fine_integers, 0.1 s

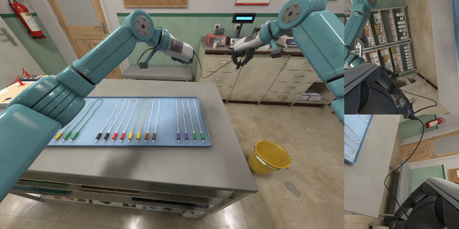R 735 -302 208, 43 -32 -84, 62 79 1, 0, tips 17 36 124, 17 58 125, 7 45 63. L 700 -58 225, 78 -27 -56, 33 94 0, 0, tips 16 -36 124, 16 -57 126, 7 -45 62. Base. Head 0 43. Camera 203 0 388, 73 0 -68, 0 -100 0
73530,-30219,20768,8482,24505,-2346,23,1651,3644,12415,1679,5806,12507,688,4528,6280,69958,-5759,22513,3639,21436,-1911,48,1553,-3567,12388,1583,-5717,12583,685,-4515,6234,0,0,0,6,7512

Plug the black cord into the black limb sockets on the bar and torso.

73528,-30176,20785,8479,24505,-2349,54,1865,5135,11909,1870,4360,11944,688,4540,6286,69961,-5709,22511,3632,21438,-1916,0,1686,-4618,12035,1732,-4683,12241,683,-4512,6216,223,697,29,30,7495
